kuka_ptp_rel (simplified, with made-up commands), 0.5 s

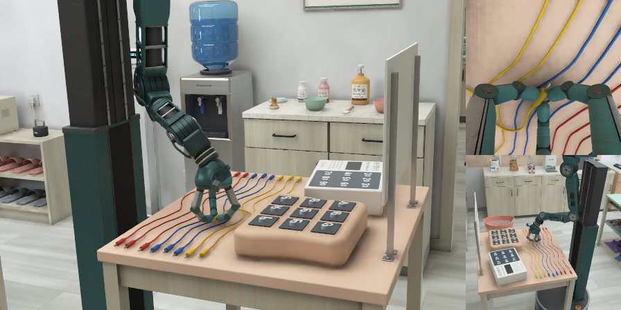R joints 42 -20 101 32 -53 126, 275 -113 10, 0 0 -100, -100 1 0, 13, tips 0 -16 136, 13 7 136, -13 7 136. Torso joints 837. Base. Camera 912 -1449 552, -39 89 -24, 92 39 -4

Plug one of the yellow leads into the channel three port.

PTP_REL {A1 0.07, A2 0.52, A3 -2.74, A4 0.96, A5 1.82, A6 -1.57}
GRIP(12.1)
SET_thumb({thumb_x 0.0, thumb_y -3.7, thumb_z 1.5})
SET_index({index_x 1.5, index_y 2.5, index_z 0.8})
SET_middle({middle_x -0.8, middle_y 1.7, middle_z 0.2})
